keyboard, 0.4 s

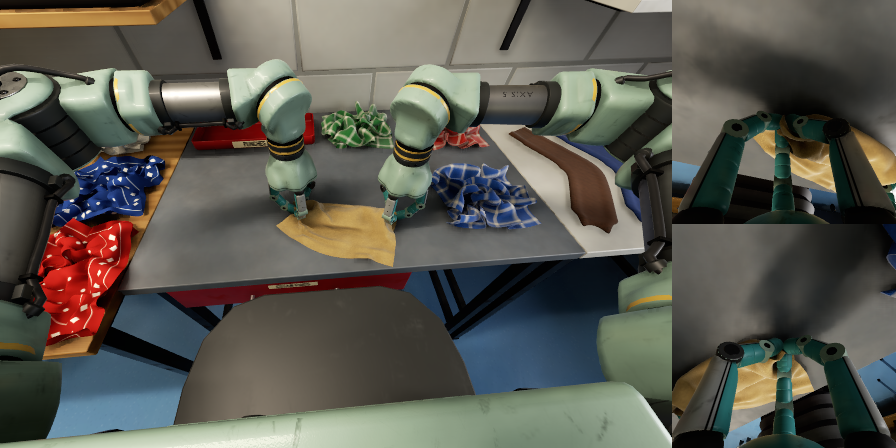R 125 407 347, 0 100 0, 42 0 -91, 1, tips 0 -10 143, 7 4 143, -7 4 142. L -83 406 362, 0 100 0, 58 0 82, 1, tips 0 9 143, 7 -4 143, -6 -6 143. Base. Head -5 51. Camera 1207, 0 78 62, 100 0 0

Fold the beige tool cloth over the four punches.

R> a2 r9 z16 L> d2 r8 w1 z20
